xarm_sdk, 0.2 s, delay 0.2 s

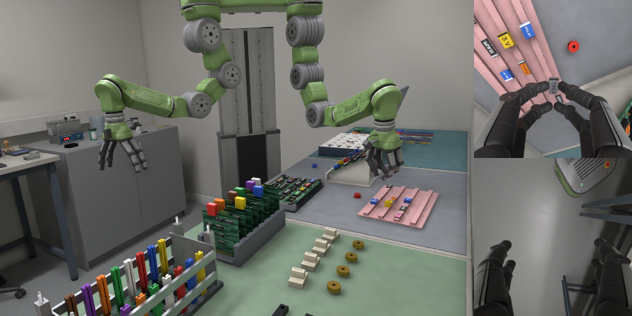R 228 -519 141, 0 0 -100, 57 82 0, 126, tips 18 -74 147, 18 74 147, -18 74 147, -18 -74 147. L 457 301 80, -9 12 -99, -95 -30 5, 12, tips 18 15 147, 18 -13 146, -18 -8 144, -18 9 145. Base. Camera 1348 -353 425, -95 19 -26, 21 98 -6
right.set_servo_cartesian([227.7, -518.6, 140.5, -179.9, -0.2, 145.1])
right.set_gripper_position(850)
right.move_thumb(18.4, -73.8, 146.7)
right.move_index(18.4, 73.7, 146.7)
right.move_middle(-18.4, 73.7, 146.7)
right.move_ring(-18.4, -73.7, 146.7)
left.set_servo_cartesian([456.8, 301.0, 79.9, 177.0, 8.4, -73.2])
left.set_gripper_position(81)
left.move_thumb(18.4, 14.6, 146.6)
left.move_index(18.4, -13.5, 146.0)
left.move_middle(-18.4, -7.6, 144.4)
left.move_ring(-18.4, 9.2, 144.7)
base.move(0.0, 0.0, 0.0)

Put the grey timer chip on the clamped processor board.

right.set_servo_cartesian([228.0, -518.5, 140.5, -179.9, -0.2, 145.1])
right.move_middle(-18.4, 73.6, 146.7)
left.set_servo_cartesian([437.0, 220.8, 77.7, 177.8, 1.5, -118.5])
left.set_gripper_position(0)
left.move_thumb(18.4, 10.3, 145.0)
left.move_index(18.4, -7.0, 144.5)
left.move_middle(-18.4, -6.1, 143.9)
left.move_ring(-18.4, 7.7, 144.2)
base.move(0.0, -0.1, 0.0)
